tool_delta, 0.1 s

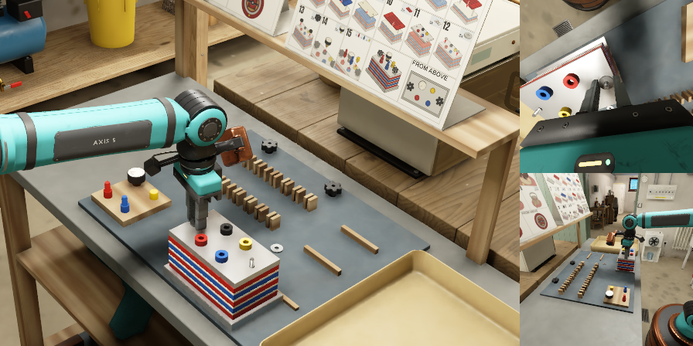R -70 1013 1321, 0 100 0, -50 0 87, 25. Base. Camera 1146, 3 56 83, 100 -5 0

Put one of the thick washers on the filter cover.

R500501500500500500492 B500500500
